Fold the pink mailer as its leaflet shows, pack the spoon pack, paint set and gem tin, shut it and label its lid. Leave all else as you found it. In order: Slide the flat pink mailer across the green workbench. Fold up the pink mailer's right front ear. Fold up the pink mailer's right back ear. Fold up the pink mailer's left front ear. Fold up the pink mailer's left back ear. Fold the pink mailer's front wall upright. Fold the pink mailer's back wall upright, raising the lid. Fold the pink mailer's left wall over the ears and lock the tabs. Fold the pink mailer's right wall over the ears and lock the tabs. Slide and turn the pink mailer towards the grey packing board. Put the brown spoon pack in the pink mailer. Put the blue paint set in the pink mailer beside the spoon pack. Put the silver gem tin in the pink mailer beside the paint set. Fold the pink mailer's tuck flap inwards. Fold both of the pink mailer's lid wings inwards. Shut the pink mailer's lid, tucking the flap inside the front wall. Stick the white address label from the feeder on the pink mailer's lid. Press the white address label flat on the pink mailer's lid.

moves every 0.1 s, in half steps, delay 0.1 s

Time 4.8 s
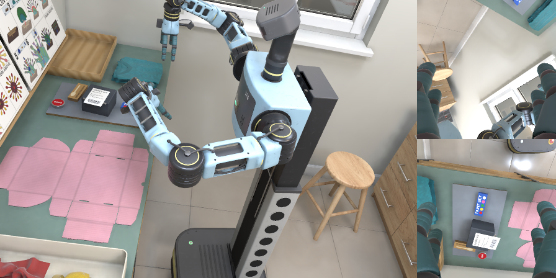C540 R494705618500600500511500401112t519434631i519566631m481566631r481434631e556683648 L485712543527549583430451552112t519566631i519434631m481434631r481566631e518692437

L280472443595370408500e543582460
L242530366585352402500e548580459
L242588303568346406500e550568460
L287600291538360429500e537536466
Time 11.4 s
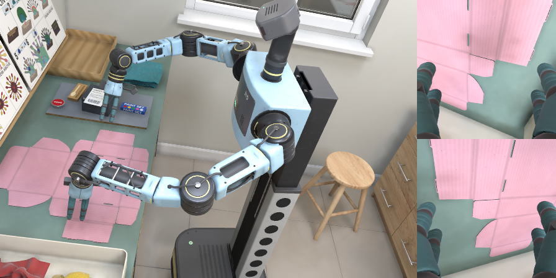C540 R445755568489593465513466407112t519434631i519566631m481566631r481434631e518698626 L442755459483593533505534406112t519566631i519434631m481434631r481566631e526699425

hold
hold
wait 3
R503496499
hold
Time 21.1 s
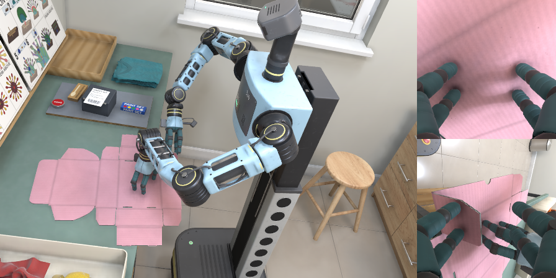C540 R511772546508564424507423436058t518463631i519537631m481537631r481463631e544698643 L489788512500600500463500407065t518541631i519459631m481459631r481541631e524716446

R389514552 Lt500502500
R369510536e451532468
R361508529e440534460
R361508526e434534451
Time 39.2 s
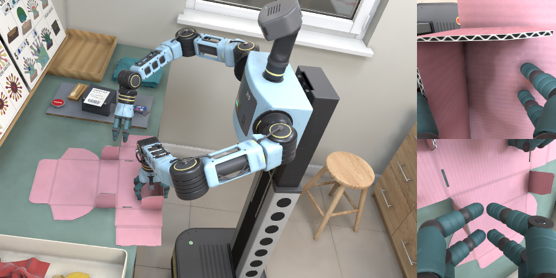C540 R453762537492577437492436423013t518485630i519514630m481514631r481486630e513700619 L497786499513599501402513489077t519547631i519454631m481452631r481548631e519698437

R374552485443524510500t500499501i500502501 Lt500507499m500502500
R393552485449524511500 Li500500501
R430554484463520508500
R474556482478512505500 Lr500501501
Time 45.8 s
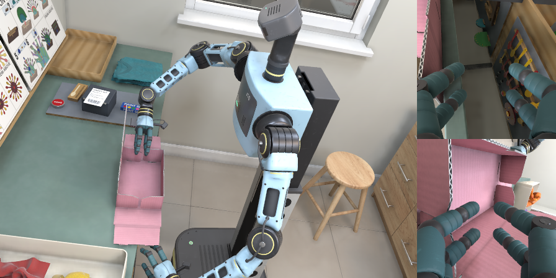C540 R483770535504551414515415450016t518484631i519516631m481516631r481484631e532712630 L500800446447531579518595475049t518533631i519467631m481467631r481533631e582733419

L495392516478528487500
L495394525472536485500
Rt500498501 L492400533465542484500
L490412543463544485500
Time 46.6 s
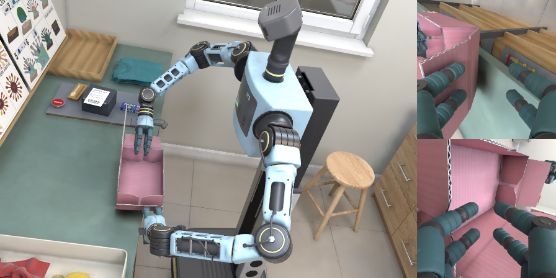C540 R483770535504551414515415450016t518483631i519516631m481516631r481484631e532712630 L498772459489568572509573432049t518533631i519468631m481467631r481533631e574711402

Rt501499500 L489466561470516496500
L492476549478506498500
L496486530
L497494512496500500500
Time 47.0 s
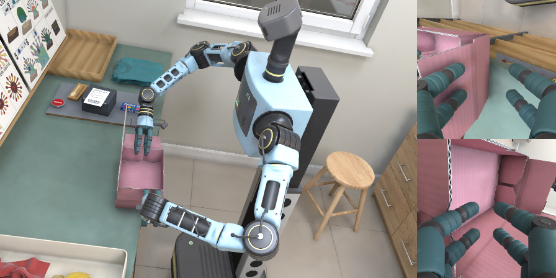C540 R483770535504551414515415450016t519484631i519516631m481516631r481484631e532712630 L497767467495579562505562422049t518533631i519468631m481467631r481533631e568712403

Rt500498501 Li500497501
Lm500499501
hold
hold
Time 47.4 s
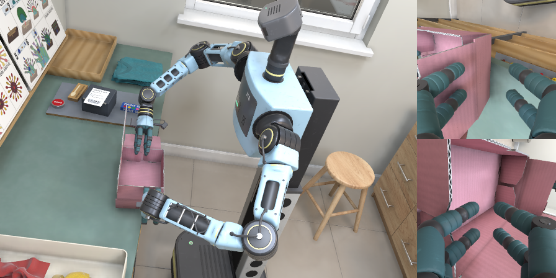C540 R483770535504551414515415450016t519484631i519516631m481516631r481484631e532712630 L497767467495579561506562421050t518533631i519467631m481467631r481533631e568712403

L498502503
L497502505
Li500498500
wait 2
L493494526
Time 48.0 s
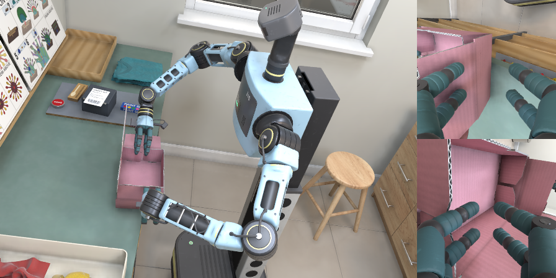C540 R483770535504551414515415450016t519484631i519516631m481516631r481484631e532712630 L497768468496579562506562422050t518533631i519467631m481467632r481533631e568712403

L492490549t500502500i500496500m500499500r500502500
Rr500474502 L492492563
L492500563t500503500i500494499m500496499r500503500
L494516557i500494499
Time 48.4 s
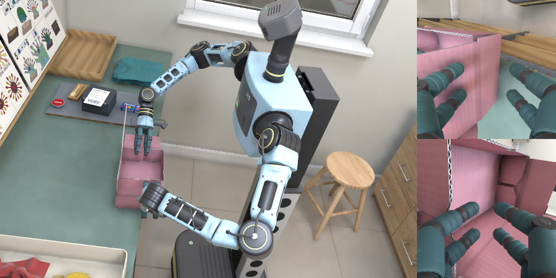C540 R483770535504551414515415450016t519484631i519516631m481516631r481484631e532712630 L496766477496579561506562421052t518535631i519467631m481467631r481535631e564716406

L494526552t501500500i500495500m500497500r500499500
L497530540t500499500r500499500
L496526530i500498501m500499500
L498524522500500500500t500495499i500509499m500507499r500493499
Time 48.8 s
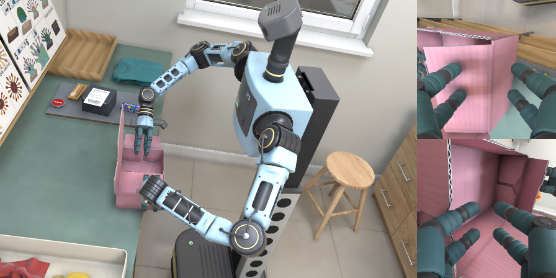C540 R483770535504551414515415450016t519484631i519516631m481516631r481484631e532712630 L495770484495579562506562422056t519535631i519462631m481467631r481535631e562720410

Rt500497500r500474503 L498524520498500499500t500490498i500518497m500515497r500484497
L499526518479500497500t500484496i500526494m500522495r500476494
L498526515456500495500t500486497i500522495m500522495r500480495
L497522512446500496500t500503502i500496502m500496502r500505502
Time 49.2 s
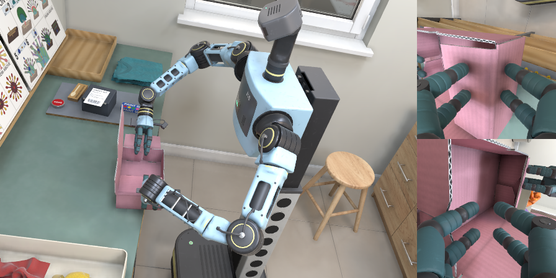C540 R483770535504551414515415450016t519484631i519516631m481516631r481484631e532712630 L495774486496582557506557418029t519524629i519478629m481478629r481523629e558722413

L499520513448500497500t500506503m500492503
L497522512451500496500t500507503i500489504m500489504r500509504
Rt499498501 L498520508454500496500t500501501i500498502m500498502r500502502
L498524503455500497500t500493498i500510498m500510498r500490498
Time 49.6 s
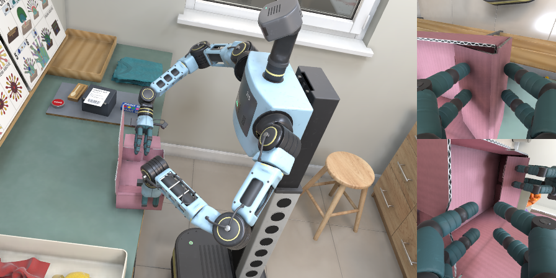C540 R483770535504551414515415450016t519484631i519516631m481516631r481484631e532712630 L495777487498596529507529404041t519528632i519471631m481471632r481529631e549723419

L499530502460500497500i500512497m500512497
Rt500499501 L499536502473500498500t500494498i500511497m500511497r500491497
L499538502t500496499r500493498
L500530500500500500500t500495499m500505499r500492498
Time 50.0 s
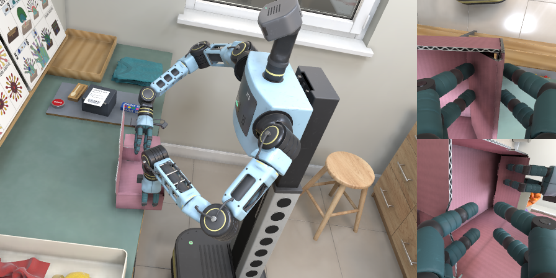C540 R483770535504551414515415450016t518483632i519516631m481516631r481484631e532712630 L495782487499600508508508401025t519523630i519481629m481481629r481522630e544725425

Rt501499500 L501520498509500501500t500495499i500504499m500504499r500491498
L502512497513500501500t500495499i500504499m500505499r500490498
L502510497514500499500t500495499i500505499m500505499r500490498
L504508498514502499500t500492498i500508498m500508498r500488496
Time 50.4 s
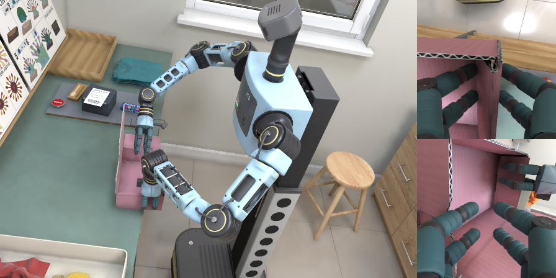C540 R483770535504551414515415450016t519484631i519516631m481516631r481484631e532712630 L495785486499599512508512401019t519519629i519484629m481484629r481519629e547725423

Rt500499500 L504506498513502501500t500492498i500509498m500509498r500487496
L503506499513500501500t500493498i500510497m500510497r500487496
Rr500474502 L503504499513500501500t500493498i500511496m500512496r500487496
L504504498512500500500t500493498i500512495m500513495r500487495
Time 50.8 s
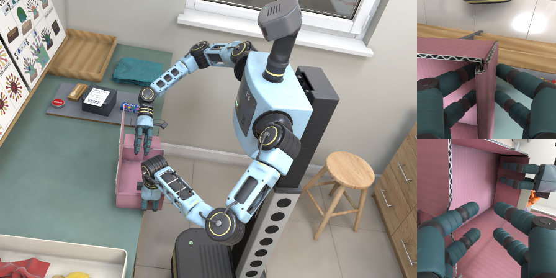C540 R483770535504551414515415450016t519484631i519516631m481516631r481484631e532712630 L495785485498598519507520402015t519516628i519485629m481485629r481516629e550725420

L504504498512500500500t500493498i500514495m500514494r500486495
L504504498512500500500t500493498i500515494m500515494r500486495
L504502498512500500500t500493498i500517493m500517493r500485495
L504502498512502500500t500492498i500518492m500518492r500485494
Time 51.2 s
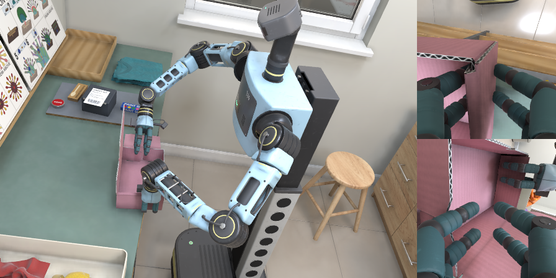C540 R483770535504551414515415450015t519484631i519516631m481516631r481485631e532712630 L496785485497597526508526404012t519514628i519485629m481485629r481513628e552724418

Rr500472502 L504502498512502500500m500519491
L504502498512500500500i500518491
L502500497512500500500t500494498i500519491
Rr500472503 L502500497r500487495
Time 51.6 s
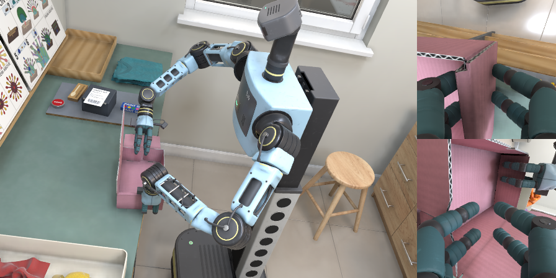C540 R483770535504551414515415450015t519484631i519516631m481516631r481485630e532712630 L496785485497595531507531405011t519512628i519485630m481485630r481512628e554724417

hold
Rr500471503
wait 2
R502494501t500497500i500501500m500501500r500469502 Lt500497499i500516492m500515492r500491497
R501470503 Lt500499500i500513494m500513494r500494499
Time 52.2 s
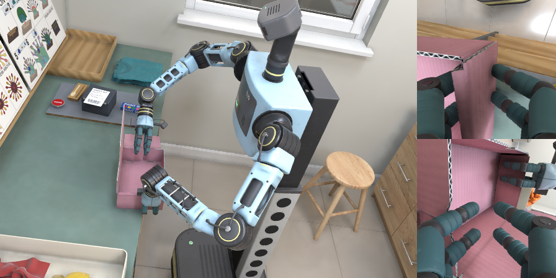C540 R483769535505551414515415450017t519483631i519516631m481516631r481482632e532712631 L496785485497594533507533406011t519512628i519485630m481485630r481512627e554724417

R500446504 Lt500501500i500512495m500511495r500496499
R498434499498502496500t500502500i500499500m500499500r500495500 Li500510495m500510495r500497499
R503444464511510493500i500499500m500499500r500500498 Lr500498500
R507464422527522490500r500504498e450466479 Li500508496m500509496
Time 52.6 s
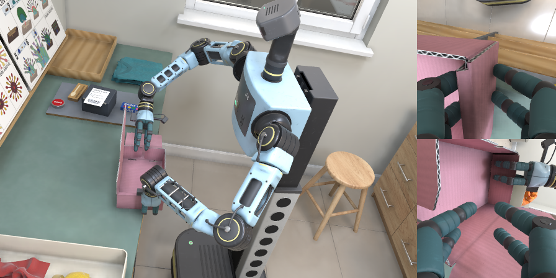C540 R482761536505551414512414450018t519483631i519516631m481516631r481460633e532707633 L496785484498594533507533406012t519515628i519486629m481485629r481513628e555724416

R506480382536532487500r500508498e418472446 Lt500499500i500506497m500508496
R501486363535536488500r500511499 Lm500507497r500497500
R493496356516532493500r500512500 Lt500499501i500506498
R488508357496526500500r500512500
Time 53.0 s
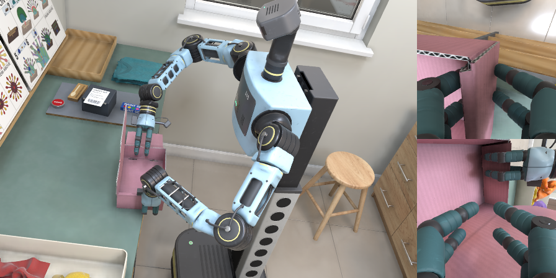C540 R483758515495567426496426433016t519484631i519516631m481516631r481469631e517705621 L496785484498594534507534406013t518515628i519486629m481485629r481514629e555724416

R484520360482522503500r500512500 Lt500499500i500505498m500507497
R483524366479518504500t500502499i500497499m500497499r500502499 Lr500497499
R483522385482516503500t500505498i500492497m500492497r500504498
R486522410485512502500t500499500i500501500m500501500r500504500
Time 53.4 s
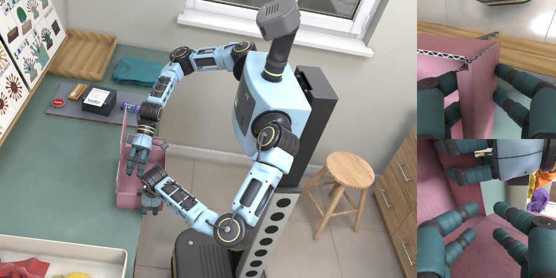C540 R479761488484560421488420442011t519486630i519513630m481513630r481479630e511714603 L496785484498594534507534406014t518516629i519486629m481485629r481515629e555724416

R492530446489508503500t500498501i500503501m500503501
R497540477 Lr500498500
R499544497499504502500
R501538503r500501500
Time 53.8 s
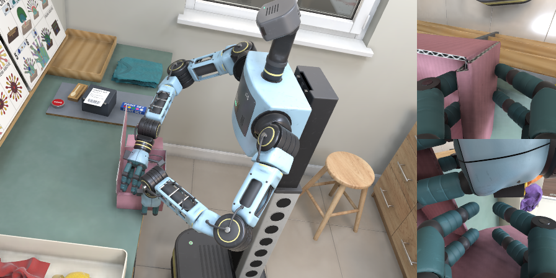C540 R477766481481556419487417446015t519484631i519515631m481515631r481484631e512719596 L496785484498594534507534406014t518516629i519486629m481485629r481515629e555724416

R500528504
Rt500494502r500495502 Lr500497499
Rt500490503r500491503 Lm500505498r500496499
Rt500487504r500489504
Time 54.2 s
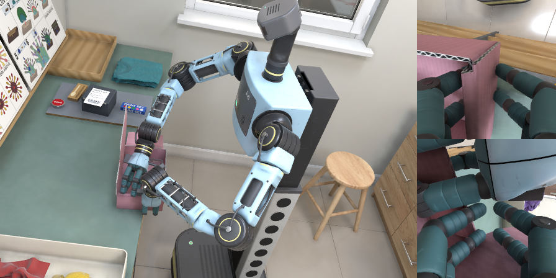C540 R478768481481555419487417446007t519493628i519516631m481516631r481492628e513720595 L496785484497594534507534406014t518517629i519486629m481486629r481515629e555724416

Rt500485505r500487504
Rt500483505r500486505 Lt500499500i500503499r500498500
R499516502t500482506r500484505 Lt501500500i500501499m500502499r500499500
Rt500480506r500483505 Lt500501500i500499500m500501499r500501500
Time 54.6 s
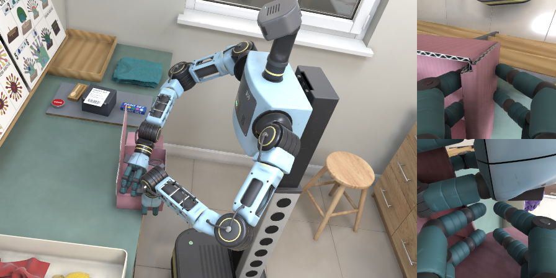C540 R478768481480555419487417446008t519491628i519516631m481516631r481490629e513720595 L496785484497594534507534406014t519517629i519486629m481486629r481516630e555724416

Rt500479505r500482505 Lm499500500r500502500
Rt500479505r500482505 Lt500501500i500498500m500499500
Rt500478505r500481505 Li500498501r500501501
Rt500478504 Lt500499500i500501500m500502500r500498500
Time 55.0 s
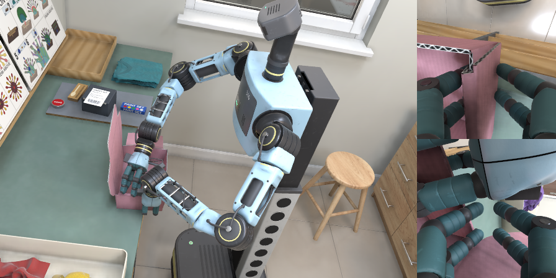C540 R477767481480555419487417446011t519489630i519516631m481516631r481488630e513720596 L496785485497594534507534406018t519519629i519484629m481484629r481518630e555724416

Rt500477504r500481504 Lm500502500r500498500
R499522502t500473503i500504500m500504500r500477503 Li500502500
R499512502t500472503r500476503 Lm500501500r500499500
R501498503t500473503r500476503 Lt500499501
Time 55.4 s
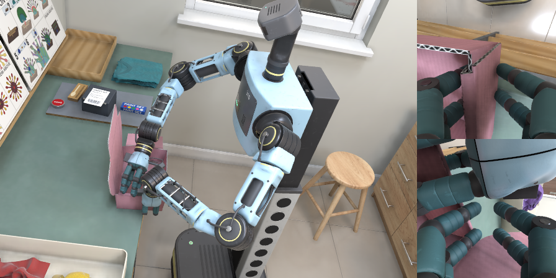C540 R477767481480555419487417446017t519485630i519517631m481517631r481484630e513720596 L496785484497594534507534406017t519518630i519485629m481484630r481518630e555724416

R501482503t500475502r500478503e491488507
R504470509t500472500i500506500m500506500r500475501e492482516 L498500499i500502500m500502500r500499500e495494497
R515470544r500479500e503482546 L493498496500506500500t500498500m500503500r500497500
R531478581t500485498e520482580 L487498490500514500500
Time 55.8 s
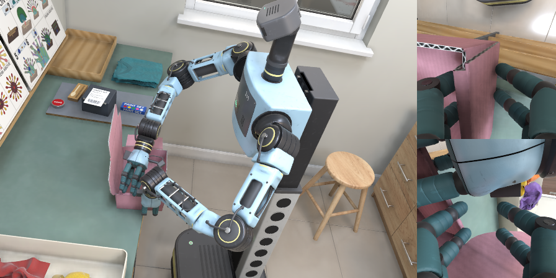C540 R477762481480556419486417446042t519464633i519522631m481522631r481464633e512717599 L496786484498594534507534406016t519517631i519485630m481484630r481517630e554723416

R541484614500498500500t500502498i500498499m500498499r500508498e536476608 L475498480500524500500i500503499m500504499r500497499
R548484627t500514499i500495499m500495499r500517498 L466498475500532500500t500498499
R551486633t500503500i500501500m500501500r500500499 L466498475499530502500
R551488636t500505501i500511501m500511501r500502500 L474500482499524502500t500499500i500503500
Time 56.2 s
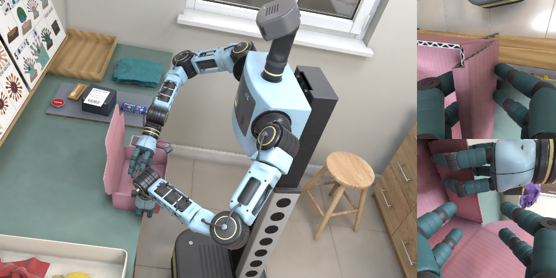C540 R484759501480556419487417446042t519464631i519522630m481522631r481467631e520712619 L491786480503594534493534406014t519516630i519485630m481485630r481516630e550722417

R549490637497492498500t500503500 L485500491495514501500
R541494634494486499500m500508500r500503500e573428593 L494498499487506502500
R529498627488482500500e588454579 L499498502485502502500
R522500618486480501500e591478559 L500498504484500504500
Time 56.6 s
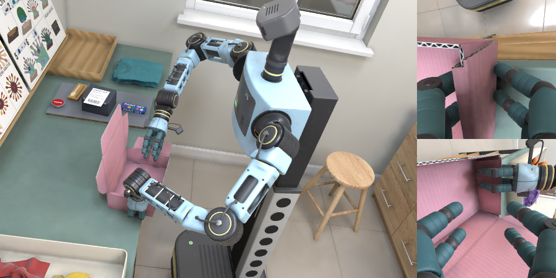C540 R492757525485554417489416447050t519466631i519532631m481532631r481466631e533701637 L488785479506595530485530406014t519516630i519486630m481486630r481516630e547721419

R521500617483476501500m500501500 L500500504484500504500i500502499
R520500626480472502500 L501500505484500504500
R522502634477472503500 L501500505484500504500i500501500m500501500r500498500
R529510634477474503500 L501498505482500503500i500500501m500500501r500499500
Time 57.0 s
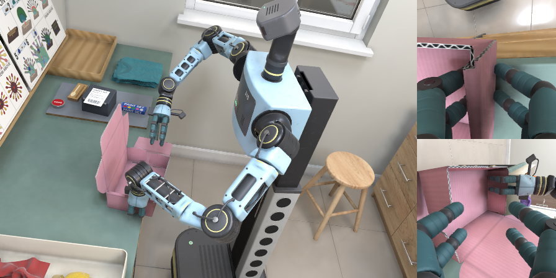C540 R496758546497546411497411454050t519467631i519533631m481533631r481467631e547696644 L488785479503598520484520403013t519516631i519486630m481486630r481516630e545721421

R533516620479482504500 L500498504485500502500t500502500i500498500m500498500r500502500
R531520589485492502500 L501500503487500502500t500504500i500496500m500496500r500504500
R528522559488500500500 L501500503490500501500
R525524540491506499500 L500500500492500502500
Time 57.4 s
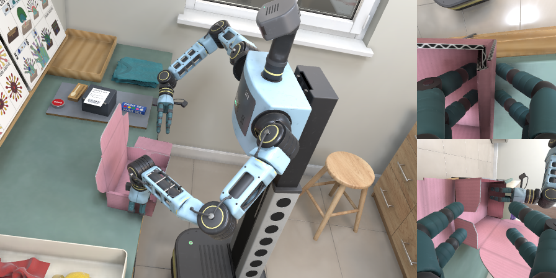C540 R502761566505536407502407464050t519467631i519533631m481533631r481467631e551692646 L488785480502599511484511402020t519519631i519483631m481483630r481519630e543721423

R526524534493506500500e521508503 L501500498495500501500
R526524534495508501500e533516503 L503500499495500501500t500501500
R534530541493508500500e543526502 L502500501492500502500t500503500i500495500m500496500r500503500
R541542552491512499500e554534500 L501500503489500503500t500503500i500494500m500494500r500504500
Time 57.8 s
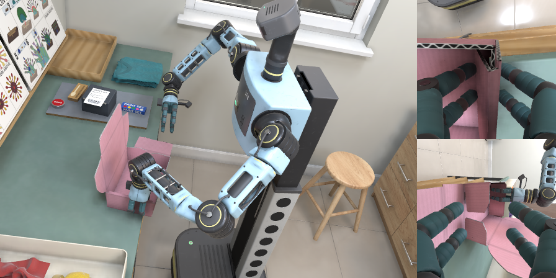C540 R506766573500531405500405469050t519467631i519533631m481533631r481467631e556694647 L487785480501600506484506402025t519521631i519480631m481481630r481521631e542722424

R549550562490514501500e558538497 L501500503487500502500t500503500i500494500m500493500
R547548558490514501500e555540494 Li500497500m500495501r500503500
R539538547493512500500e547538491 Lm500497501r500500501
R527524525 Lm500500501
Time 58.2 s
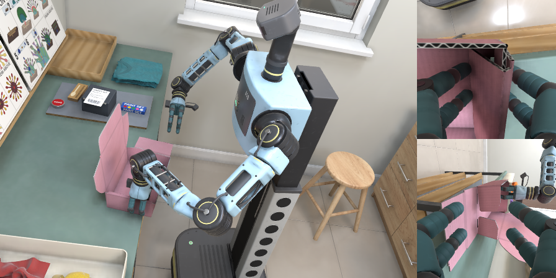C540 R513773583493526404499403474050t519467631i519533631m481533631r481467631e566701646 L487785481500600500484500401033t519524631i519474631m481474631r481524631e540722426

Lt500498500i500504500m500503500r500497500
R504502500500500500500 Lt500497500i500505499m500505499r500496499
Li500506499m500506499r500496499
Lt500497499m500504499
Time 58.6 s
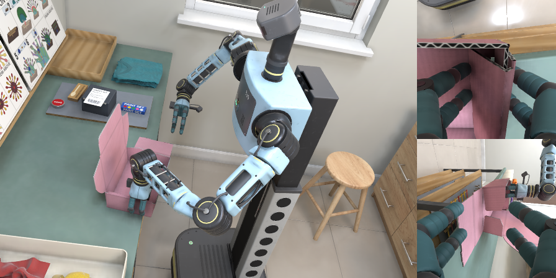C540 R515775585491524403498403476050t519467631i519533631m481533631r481467631e568702646 L487785481500600500484500401030t519522631i519476631m481476631r481523631e540722426

Lt500499500i500503500m500502500r500498500
Li500501500m500500499r500499500
L504498498m500499500
R504498498 L505498496i500500499r500500499
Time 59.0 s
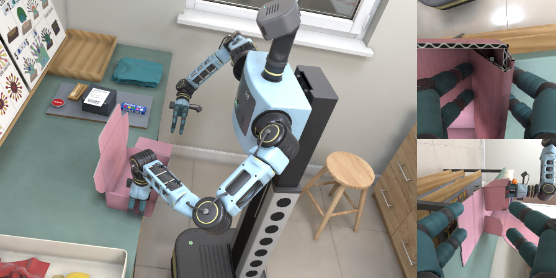C540 R515775585491524403498403476050t519467631i519533631m481533631r481467631e567702646 L487785481500600500484500401029t519522631i519477631m481476631r481522631e540722426

L505498496i500499500
Lt500500499
Li500501500
Lr500500501
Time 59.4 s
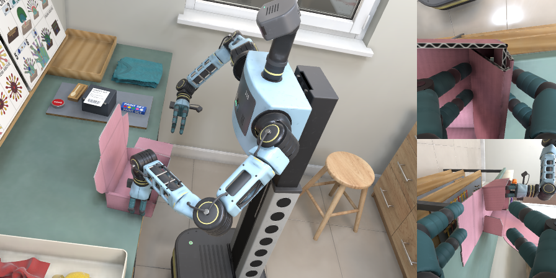C540 R515775585491524403498403476050t519467631i519533631m481533631r481467631e568702646 L488785480500600500484500401031t519523630i519475631m481476631r481523630e540721425

Lt500499500i500504499m500502499r500498500
R497494493t500508500i500491500m500492500r500509500 Lt500496500i500508499m500507499r500494499
R482478475504494500500t500512500i500488500m500488500r500512500e498504499 Lt500495499i500509498m500508498r500492498
R462460451507488500500t500512500i500488500m500488500r500512500e495510497 L502498497502500501500t500492498i500512497m500511497r500488497
R441440427512480500500t500509500i500491500m500491500r500509500e486522492 L502500497507500500500t500488496i500518493m500517494r500481493
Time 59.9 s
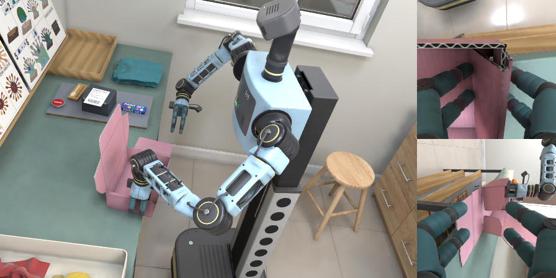C540 R512772582495526404498404474030t519477631i519523631m481524631r481477631e567702645 L488785480500600500484500401022t519519630i519480630m481481630r481519630e540722425

R428430410516476500500t500506498i500490497m500490497r500510497e466532487 L501500494513500498500t500485494i500523490m500521491r500477490
R424426401518476501500t500504500i500495500m500495500r500505500 L501500491518500497500i500521490m500520491r500479490
R428434391521482501500t500506499i500490497m500490497r500511497 L501500491518500497500r500484492
R439452380524502498500t500499501i500501501m500501501r500499501 L501498491520500498500t500494498r500487494
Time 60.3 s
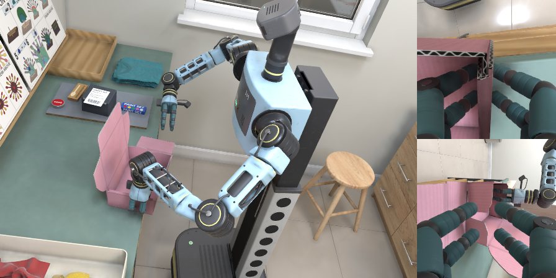C540 R499761565508536407503407464014t519484630i519515630m481515630r481486630e559709642 L487785479502600509484510402007t519511626i519487628m481487628r481510627e543721423

R451468368530520497500t500502500i500495499m500495499r500505499 L502498492518500497500
R461480360532532498500t500499501i500503502m500503502r500496502 L502498492520500498500m500517492
R464486355532536498500m500502501r500497501 L502500492520500498500
R466488351531538500500i500503501 L501500491520500498500
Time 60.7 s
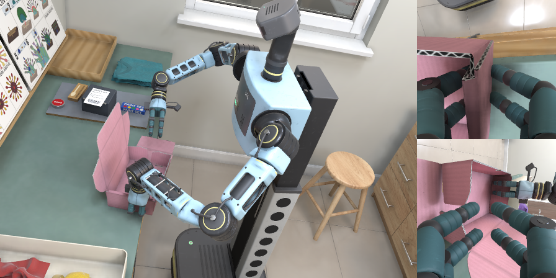C540 R491758544499551414496414449013t519485631i519513631m481514630r481487631e549715637 L488785479504598519484520403007t519510626i519487628m481487628r481510627e545721420

R465490348531538500500i500502500 L500500493520500498500
R464492350531538500500 L500500493518500497500
R460496352525538501500 L500498493517498499500
R454506356509532505500
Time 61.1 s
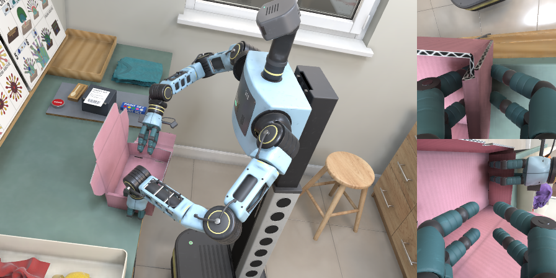C540 R484757517483567427482425436016t519484631i519516631m481516631r481484631e533727618 L487785478505595530484531406007t519510626i519487628m481487628r481510627e548721418

R452516359491526507500
R450524365483520509500 L503498502503500499500
R453526376480518509500
R461524395483516509500
